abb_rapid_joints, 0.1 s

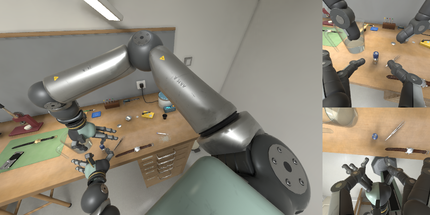R joints 116 3 -115 88 -67 26 -84, 526 30 197, 1 1 -100, -18 -98 -1, 53, tips 0 -36 145, 23 103 129, 0 35 147, -23 102 129. L joints -11 4 -42 126 43 -41 66, 519 32 122, 90 -17 -40, -19 -98 -3, 53, tips 0 36 145, 23 -102 129, 0 -34 147, -23 -102 129. Torso joints 832. Base. Head -39 41. Camera 120 -53 667, 58 -47 -66, -63 -78 0
T_ROB_R: MoveAbsJ [115.5,2.5,-114.8,88.2,-66.5,25.8,-83.9], vmax, fine, tool0;
T_ROB_R: g_MoveTo 53.3;
T_ROB_R: Set_thumb [0.0,-36.3,145.1];
T_ROB_R: Set_index [23.0,102.6,128.9];
T_ROB_R: Set_middle [0.0,34.7,146.7];
T_ROB_R: Set_ring [-23.0,102.2,129.3];
T_ROB_L: MoveAbsJ [-10.6,4.0,-42.5,126.2,43.3,-41.3,65.7], vmax, fine, tool0;
T_ROB_L: g_MoveTo 53.2;
T_ROB_L: Set_thumb [0.0,36.4,144.8];
T_ROB_L: Set_index [23.0,-102.4,129.3];
T_ROB_L: Set_middle [0.0,-34.5,146.7];
T_ROB_L: Set_ring [-23.0,-102.4,129.3];
Set_torso [832.3];
Set_base [0.0,0.0,0.0];
Set_head [-39.0,41.3];

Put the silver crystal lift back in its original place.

Stop;
